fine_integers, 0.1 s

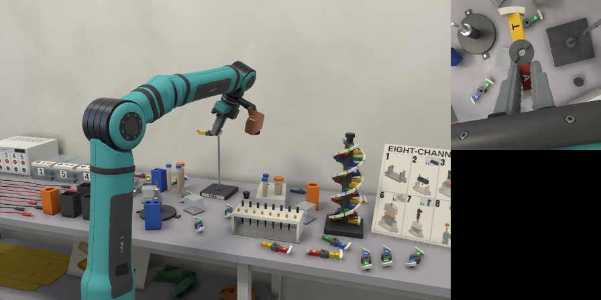R 655 98 289, -7 45 -89, 99 14 -1, 13. Base. Camera -493 -777 590, 78 57 -25, 58 -81 -1
65468,9791,28915,-18109,-20682,-4171,1280,0,0,0

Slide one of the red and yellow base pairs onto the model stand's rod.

71126,10940,33407,-16429,-21798,-3938,24,13,9,1
